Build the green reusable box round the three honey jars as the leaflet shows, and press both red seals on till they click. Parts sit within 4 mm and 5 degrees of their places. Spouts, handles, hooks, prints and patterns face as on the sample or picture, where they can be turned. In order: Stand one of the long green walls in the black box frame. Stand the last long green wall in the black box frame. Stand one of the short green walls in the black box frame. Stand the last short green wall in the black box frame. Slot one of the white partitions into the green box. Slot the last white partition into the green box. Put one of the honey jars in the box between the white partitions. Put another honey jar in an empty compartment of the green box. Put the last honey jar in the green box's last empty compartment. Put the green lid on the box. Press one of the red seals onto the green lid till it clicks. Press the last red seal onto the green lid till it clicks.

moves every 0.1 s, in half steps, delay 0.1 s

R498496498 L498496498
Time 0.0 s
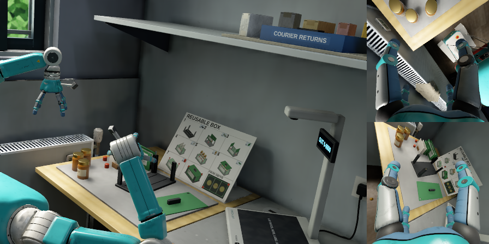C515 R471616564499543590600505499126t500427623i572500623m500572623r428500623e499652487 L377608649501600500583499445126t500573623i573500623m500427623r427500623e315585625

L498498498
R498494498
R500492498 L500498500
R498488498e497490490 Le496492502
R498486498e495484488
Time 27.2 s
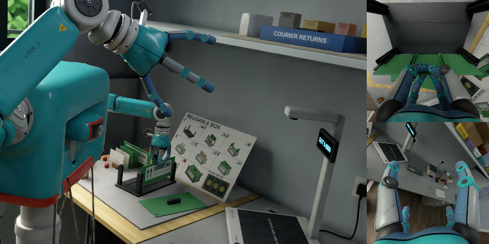C515 R506525428580543541544505410126t500427623i572500623m500572623r428500623e428553369 L490651647503600496486505599001t500506623i507500623m500491622r491500623e417593657

L500530500
L500522500
L500510500
hold
hold
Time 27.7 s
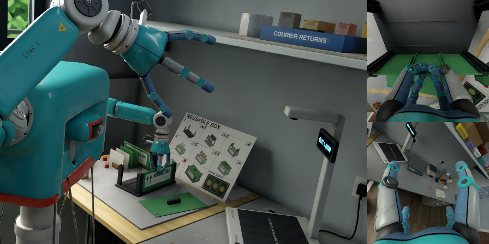C515 R506525428580543541544505410126t500427623i572500623m500572623r428500623e428553369 L490658647504600496486505599001t500506623i507500622m500491622r491500623e417597656

Lt500477482i467500469m499533471r534500470
Lt500491495i487500492m500513492r514500492
L498498500t500501500i501500500m500499500r499500500
L498496500t500502500i502500500m500498500r498500500
L498494500t500503500i503500500m500497500r497500500
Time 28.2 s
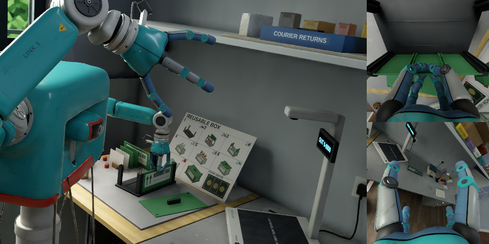C515 R506525428580543541544505410126t500427623i572500623m500572623r428500623e428553369 L490658647504600496486505599005t500508623i508500623m500490623r490500623e417596656

L498484502t500503499i504500499m500496499r497500499
L498456506500504500500t500511499i511500499m500489499r490500499
L493434516500514502500t500511499i510500500m500488500r489500499
L477444548500540500500t500508500m500492501r492500500
L460466583500566500500t500501501i502500501m500500501r499500501
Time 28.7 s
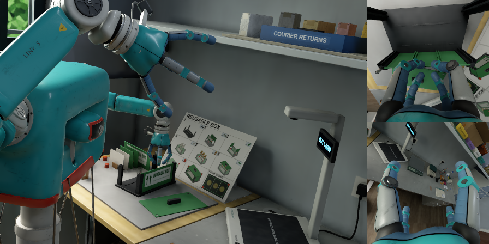C515 R506525428580543541544505410126t500427623i572500623m500572623r428500623e428553369 L489648650503600495494505600027t500519622i518500622m500479622r480500622e416592658

L451484605502582500500m500504501r503500501
L448494613502590498500m500504500
L446498615502592498500t500499500i499500500
L448500613502590498500
L448502611504590500500e494486502
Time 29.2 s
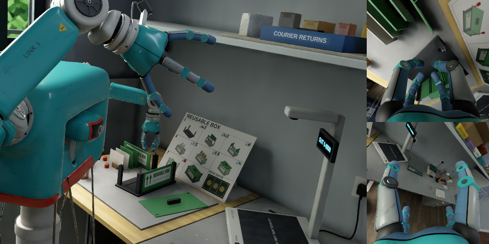C515 R506525428580543541544505410126t500427623i572500623m500572623r428500623e428553369 L475645679501600496566503575024t500519623i519500623m500481623r482500623e407580660

L451506607504586498500e504496502
L455518595504578498500e512504503
L462530582504568500500e520512501
L471530566504554500500
L479524549502540500500
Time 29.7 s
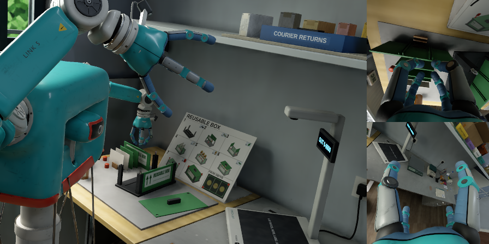C515 R506525428580543541544505410126t500427623i572500623m500572623r428500623e428553369 L463651705500600498599500513024t500519623i519500623m500481623r482500623e409579660

L486514527502524500500
hold
hold
hold
hold
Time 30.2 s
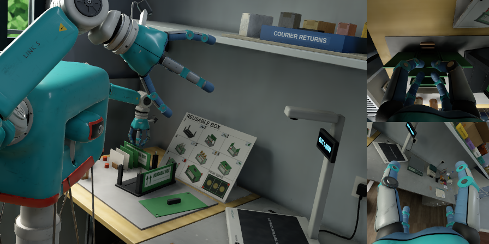C515 R506525428580543541544505410126t500427623i572500623m500572623r428500623e428553369 L461653710500600499600500499024t500519623i518500623m500481623r482500623e412581661

hold
hold
L502498500
hold
hold
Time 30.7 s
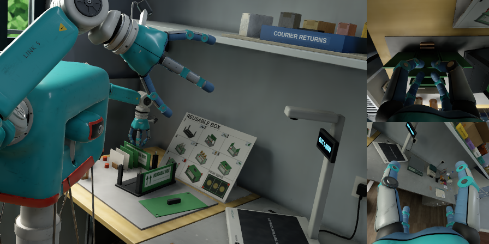C515 R506525428580543541544505410126t500427623i572500623m500572623r428500623e428553369 L461653710500600500600500499024t500519623i518500623m500481623r482500623e412581661

hold
hold
hold
hold
L494510498
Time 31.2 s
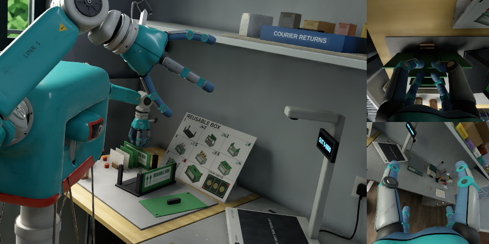C515 R506525428580543541544505410126t500427623i572500623m500572623r428500623e428553369 L461653710500600500600500499024t500519623i518500623m500481623r482500623e412581661

L490522495500498498500
L494526496
L498522498t500495500i496500500m500504500r505500500
L500514500m500505500
L500506502t500494500i495500500m500505500r506500500
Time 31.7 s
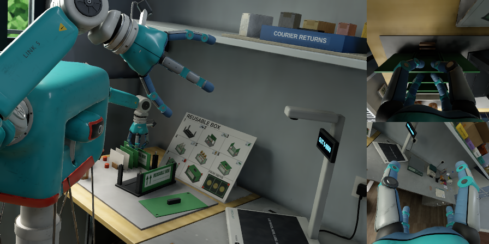C515 R506525428580543541544505410126t500427623i572500623m500572623r428500623e428553369 L460659709501600500600499500020t500516623i517500623m500483623r484500623e412584660

Lt500494500i495500500m500505500r506500500
L498498500t500494500i495500500m500505500r506500500
Lt500494500i495500500m500505500r506500500
Lt500499499i495500500m500506500r501500499
Lt500500499i495500500m500501500
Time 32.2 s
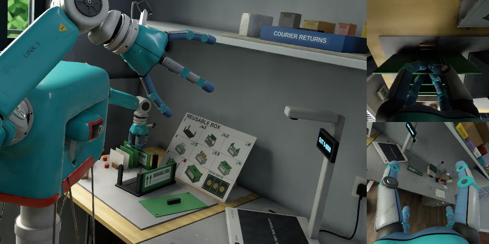C515 R506525428580543541544505410126t500427623i572500623m500572623r428500623e428553369 L460660709501600500600499500007t500509624i511500624m500489624r490500625e412585660

Lt500491495i491500494m500510494r513500493
L500494500t500478486i474500480m500527480r530500479
L500468500t500469475i463500462m500538462r541500461
L500436500t500468472i462500459m500540457r541500456
L500418498t500469473m500539458
L500414498
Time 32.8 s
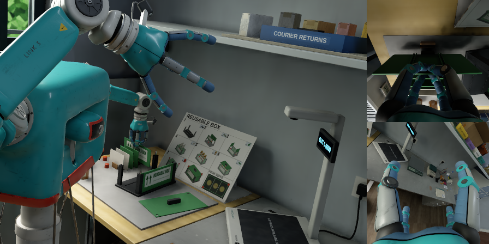C515 R506525428580543541544505410126t500427623i572500623m500572623r428500623e428553369 L460653710501600500600499500001t500507622i508500622m500492622r492500623e410580660

L500414498i462500459r540500457e488462505
L500416494498506502500
L504430472498524502500
L508448448498546500500e472498494
L511470433498560500500e469516490
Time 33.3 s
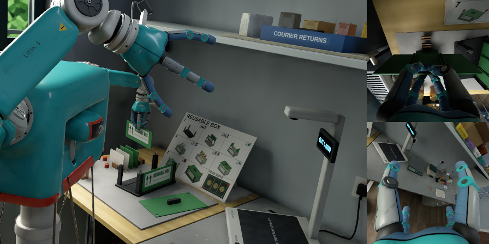C515 R506525428580543541544505410126t500427623i572500623m500572623r428500623e428553369 L460631707500600499600500492001t500507622i508500622m500492622r492500623e405569661

L511488427498564500500e475524490
L513496425496566500500e481524491
L513498423496568500500e484514493
L513498423498568500500e488504495
L513500423496568500500
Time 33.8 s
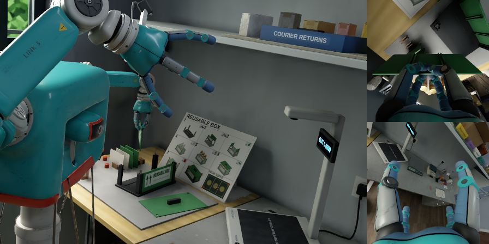C515 R506525428580543541544505410126t500427623i572500623m500572623r428500623e428553369 L464627687500600497577499436001t500507622i508500622m500492622r492500623e399574659

L513500425496568500500
L513500427496564500500
L512502437496556500500
L509502451496544498500
L504500472498524498500
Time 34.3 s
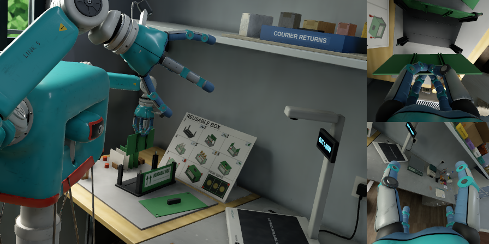C515 R506525428580543541544505410126t500427623i572500623m500572623r428500623e428553369 L468628667498600496527496404001t500507622i508500622m500492622r492500623e398573658

L501498488500510500500
hold
L500498500
hold
hold
Lt500470474i462500458r540500458
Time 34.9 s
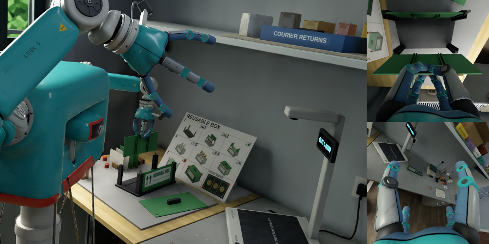C515 R506525428580543541544505410126t500427623i572500623m500572623r428500623e428553369 L468629663498600495515496401001t500507622i508500622m500492622r492500623e398573659

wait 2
L498508502502500504500
L496520504504500506500
L498524504
L498522502
L498516500
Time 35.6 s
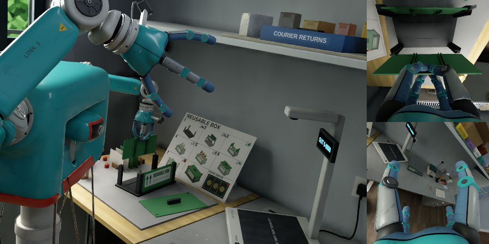C515 R506525428580543541544505410126t500427623i572500623m500572623r428500623e428553369 L468633664495600497515498401001t500507622i508500622m500492622r492500623e399573659

L500510500
L500506500
L500506500
L502504502
L502502504
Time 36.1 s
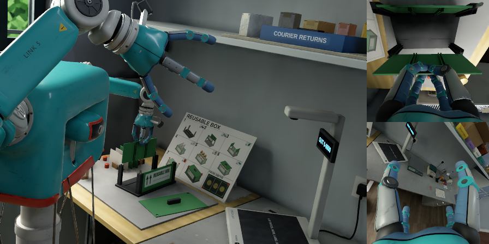C515 R506525428580543541544505410126t500427623i572500623m500572623r428500623e428553369 L468636664495600497515498401001t500507622i508500622m500492622r492500623e399575659

L500504502502500500500
L498504498504500498500
L498506496504500496500
L498510496504500496500
L498514496
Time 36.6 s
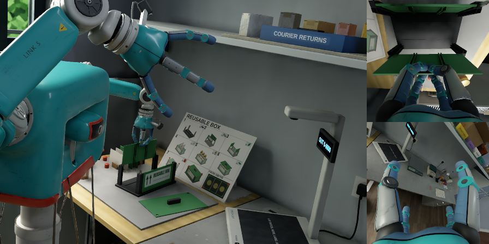C515 R506525428580543541544505410126t500427623i572500623m500572623r428500623e428553369 L468638664496600499515500401001t500507622i508500622m500492622r492500623e399575659

L498514496502500498500
L498508498i462501457m499539457r540501459
hold
hold
L500516500
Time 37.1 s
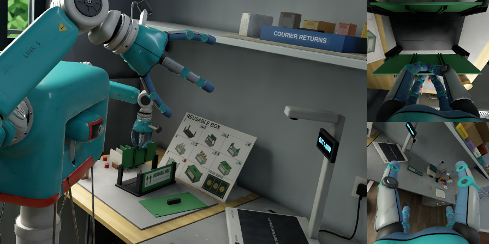C515 R506525428580543541544505410126t500427623i572500623m500572623r428500623e428553369 L468641663497600501515501401001t500507622i508500622m500492622r492500623e398576658

L500534500
L500540500
L500540500
L500540500
L500536500
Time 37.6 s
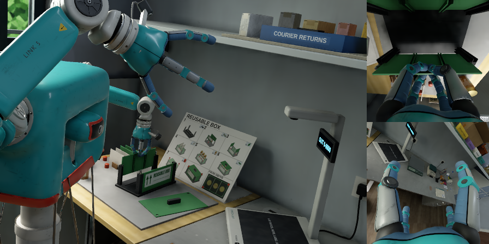C515 R506525428580543541544505410126t500427623i572500623m500572623r428500623e428553369 L468650663497600501515501401001t500507622i508500622m500492622r492500623e399580658

L500530500
L500522500
L500510500
hold
hold
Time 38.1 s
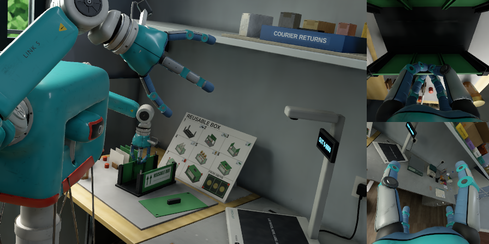C515 R506525428580543541544505410126t500427623i572500623m500572623r428500623e428553369 L468658663497600501515501401001t500507622i508500622m500492622r492500623e400583657

Lt500476483i467501470m499533470r533501472
Lt500491495i487500492m500513492r513500493
L500498500t500501500i501500500m500499500r499500500
L500496500t500502500i502500500m500498500r498500500
L498494500t500503500i503500500m500497500r497500500
L498484500t500503499i504500499m500497499r497500499
L498458504500496500500t500511499i511500500m500490499r490500499
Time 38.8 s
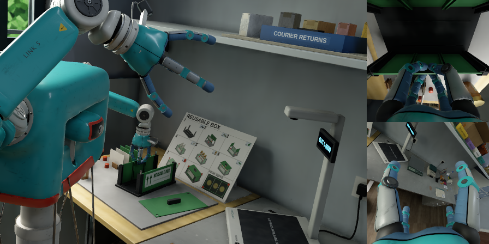C515 R506525428580543541544505410126t500427623i572500623m500572623r428500623e428553369 L468657663497600501515501401008t500510623i510500623m500489623r489500624e400583657

L495436516500486500500t500511499i511500500m500490500r490500499
L485446541500458500500t500507500i507500501m500493501r493500500
L477468569500432498500t500500501i501500501m500499501r499500501e482504493
L474486584500418498500e487516491
L472496586502414498500i498500500e496518494
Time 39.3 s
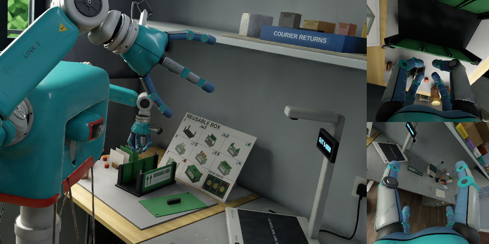C515 R506525428580543541544505410126t500427623i572500623m500572623r428500623e428553369 L465646672498600500544501410027t500520623i520500623m500480623r480500623e397579657

L472504588502412498500
L472512588500412498500
L474522580500420498500
L477528573502430498500
L482524555502446498500
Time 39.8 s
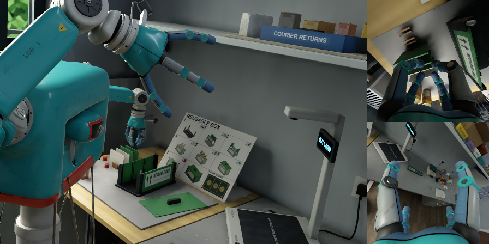C515 R506525428580543541544505410126t500427623i572500623m500572623r428500623e428553369 L457649696500600498595500470023t500518623i519500623m500481623r482500623e399584656

L490516535500464498500
L495508518500482500500
hold
L500498502502500500500
hold
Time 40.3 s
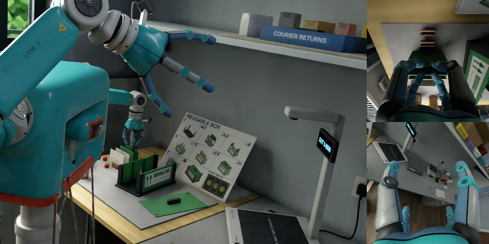C515 R506525428580543541544505410126t500427623i572500623m500572623r428500623e428553369 L455653704501600499600499500023t500518623i519500623m500481623r482500623e402587657

L500498500500500500500
hold
hold
hold
L500510498
L500524498
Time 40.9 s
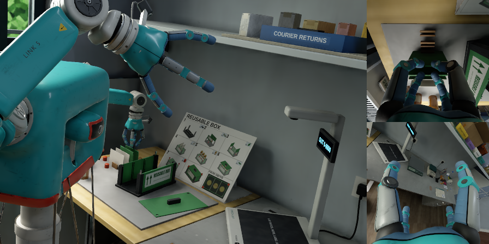C515 R506525428580543541544505410126t500427623i572500623m500572623r428500623e428553369 L455653704501600499600499500023t500518623i519500623m500481623r482500623e402587657

L500526500
L498520502t500495500i496500500m500504500r505500500
L498512500i495500500m500505500
L500506500t500494500m500505500r506500500e502512496
Lt500494500i495500500m500505500r506500500
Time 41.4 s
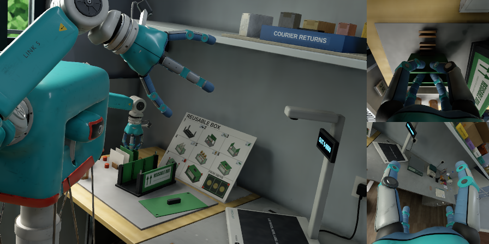C515 R506525428580543541544505410126t500427623i572500623m500572623r428500623e428553369 L455659704501600499600499500016t500514623i515500623m500485623r485500624e403590656

Lt500495500i495500500m500505500r506500500
Lt500494500i495500500m500505500r506500500
Lt500499500i495500500m500506500r501500499
Lt500500499i494500500m500501500
Lt500491495i490500495m500511494r513500493
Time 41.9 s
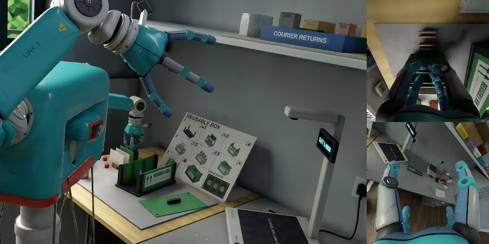C515 R506525428580543541544505410126t500427623i572500623m500572623r428500623e428553369 L455659704501600499600499500007t500510624i510500624m500489624r489500624e404591656

L500494500t500478486i474500480m500527479r530500479
L500466498t500469476i463500462m500539462r541500462
L498434498t500468472i462500457m500540457r542500456
L498416500m500539458r541500457
L500410500t500470473
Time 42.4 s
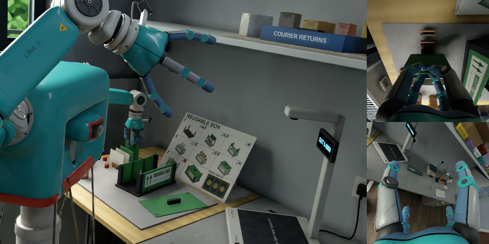C515 R506525428580543541544505410126t500427623i572500623m500572623r428500623e428553369 L455650704501600499600499500001t500507623i508500623m500492622r492500623e402587656

L502408498
L511412493e496468506
L538432475498496498500
L569456455496492496500
L592478440496490496500
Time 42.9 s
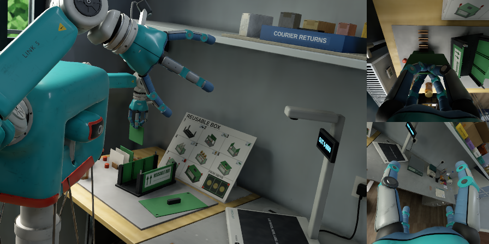C515 R505525428580543541544505410126t500427623i572500623m500572623r428500623e428553369 L460629700502600498600498502001t500506622i508500623m500492622r492500623e400577659

L601492435496488496500
L599498435496488496500
L597498437496488494500
L580500449496490496500
L561502462496492496500
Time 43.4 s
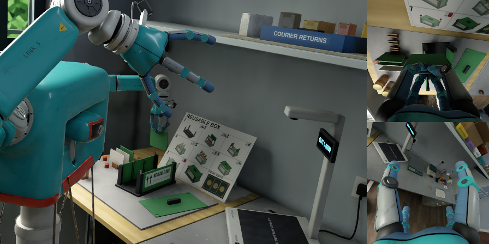C515 R506525428580543541544505410126t500427623i572500623m500572623r428500623e428553369 L487627683506600495599494513001t500506622i508500623m500492622r492500623e414578662

L536502476
L515500489
Li462500457e504510498
hold
hold
